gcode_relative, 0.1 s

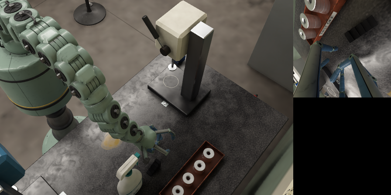R 538 -316 29, 49 14 -86, -61 76 -22, 52, tips 0 -32 192, -39 13 128, 19 26 191, -19 26 191, -51 -17 191. Camera 470 -792 1180, 1 53 -85, 100 -4 -1

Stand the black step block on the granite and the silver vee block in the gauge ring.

G91 G1 X-0.3 Y0.3 Z10.1 A-1.1 B0.2 C0.0 S52.4
M100 (index) 0.1 0.0 -2.0
